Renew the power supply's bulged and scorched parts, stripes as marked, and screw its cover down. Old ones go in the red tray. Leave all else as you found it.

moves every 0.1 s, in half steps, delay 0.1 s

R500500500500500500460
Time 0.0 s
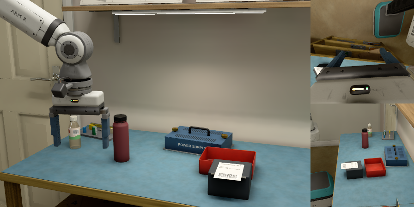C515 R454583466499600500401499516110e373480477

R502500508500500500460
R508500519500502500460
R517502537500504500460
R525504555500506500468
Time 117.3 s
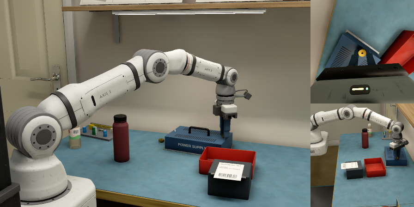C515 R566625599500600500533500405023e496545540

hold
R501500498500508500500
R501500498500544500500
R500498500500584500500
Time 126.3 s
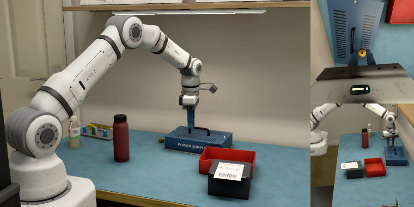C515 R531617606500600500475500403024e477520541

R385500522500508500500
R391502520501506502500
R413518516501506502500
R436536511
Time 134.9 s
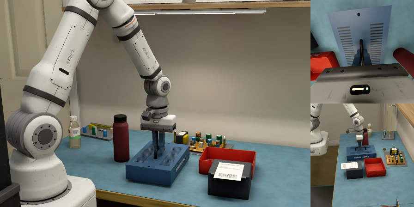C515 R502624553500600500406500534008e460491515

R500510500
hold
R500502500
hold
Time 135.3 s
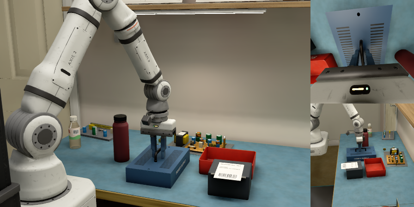C515 R502627553500600500406500534024e462492516

hold
hold
hold
R500486500
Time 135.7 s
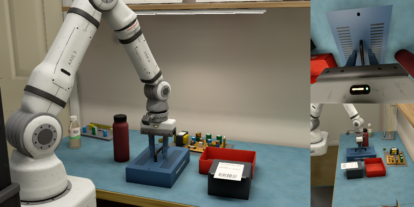C515 R502626553500600500406500534034e462492516

R500470500500500500490
R501456502
R504452507500496500500
R515466521500484500500
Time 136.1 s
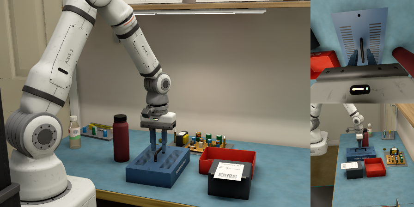C515 R502619554500600500406500534024e459489513

R528486537500472500500
R545498558500460500500
R557500572500448500500
R566498587499438498500
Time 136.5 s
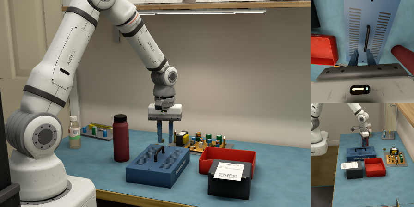C515 R509616564500600500400500510024e460491516

R571500596499430498500
R574500599500428500500
R576500598500428500500
R576498598501430498500
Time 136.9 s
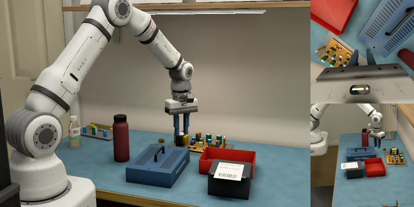C515 R525616584499600499409499459024e470503528

R573500597501430498500
R564502587502436499500
R556508573500446500500
R542526554501462498500
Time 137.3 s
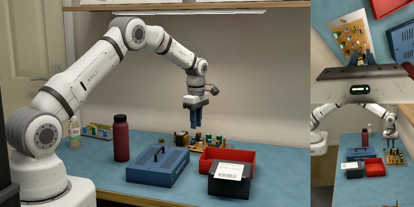C515 R540617604499600500440499420024e480521540

R527544536501476498500
R513542517502488499500
R506532506502494499500
R502518501
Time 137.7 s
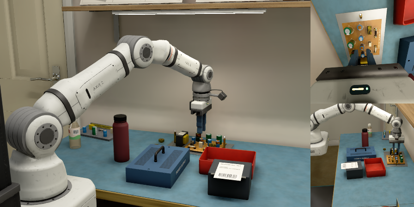C515 R545625611500600500454500411024e485535546

hold
hold
hold
hold
hold
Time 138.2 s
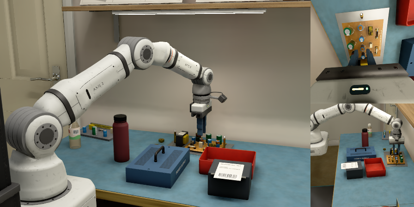C515 R545626611500600500454500411024e485536547

R499508498
R499520498
R501528498
R502530499
R500526500
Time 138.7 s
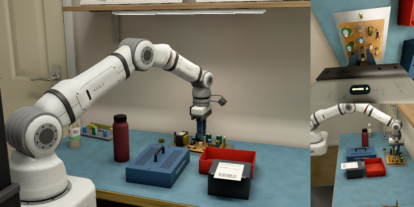C515 R545630611500600500454500411024e486538547

R500522500
R500512500
hold
hold
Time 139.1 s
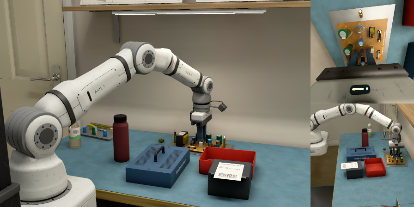C515 R545635611500600500454500411024e487540548

R500498500500502500476
hold
hold
hold
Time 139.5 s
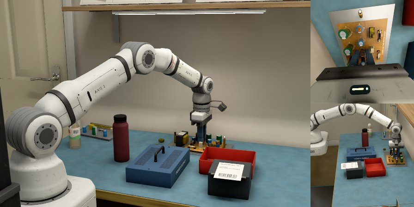C515 R545635611500600500454500411016e487540548

hold
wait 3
R500494500
R500488500
R500486500
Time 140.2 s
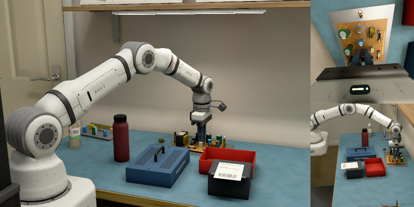C515 R545634611500600500454500411015e487540548

R500484500
R499474498
R499458498
R499442498
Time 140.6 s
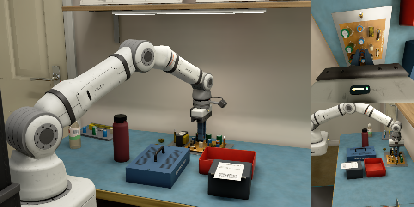C515 R545630611500600500454500411015e486538547

R500436500
R498448501
R498464501
R500484500
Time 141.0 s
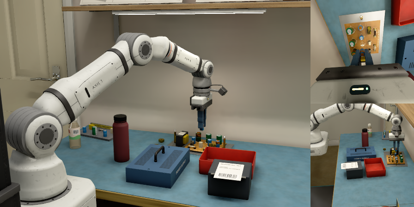C515 R545618611500600500454500411015e484532545

hold
hold
hold
R500498487
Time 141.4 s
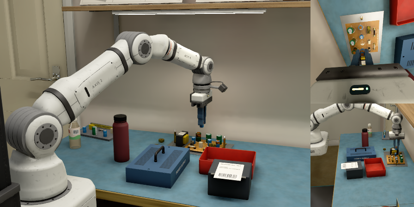C515 R545616611500600500454500411015e484532545

R502498472498498501500
R504498451
R504500432500500500500
R506498410
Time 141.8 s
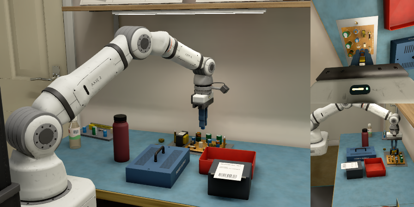C515 R546616603500600500454500411015e484528542

R506498396
R508500389
R508500389
R506506402
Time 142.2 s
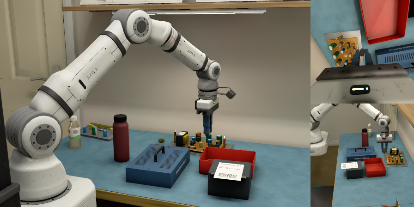C515 R548616580500600500454500411015e483515530

R505514421
R505536446
R503556470
R500568487
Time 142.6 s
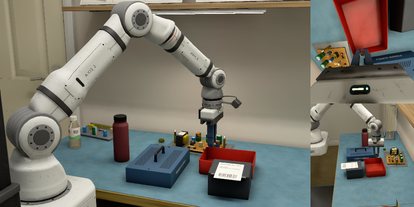C515 R548622565500600500454500411015e484510522

R499566498
R500550500
R500530500500500500510
R500514500500500500509
